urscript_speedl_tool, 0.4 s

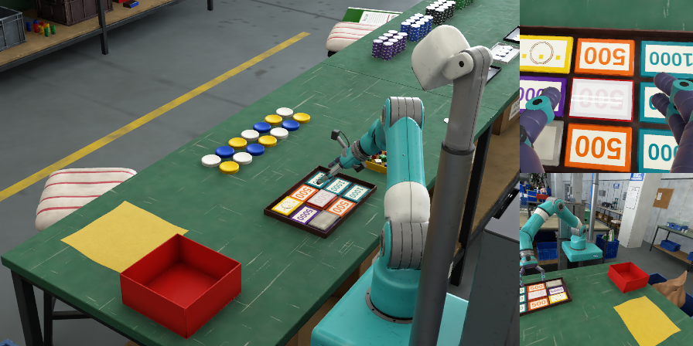R 208 1060 1757, -59 74 32, 48 1 87, 74, tips 0 -45 122, 10 44 124, -10 44 124. Camera 1973, 1 52 86, 100 -2 0

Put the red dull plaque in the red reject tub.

speedl(in_tool([-0.065, -0.009, 0.092, -0.03, 0.00, 0.00]), a=5)
rq_move(75)
set_thumb([0.000, 0.000, 0.000])
set_index([0.000, 0.000, 0.000])
set_middle([0.000, 0.000, 0.000])
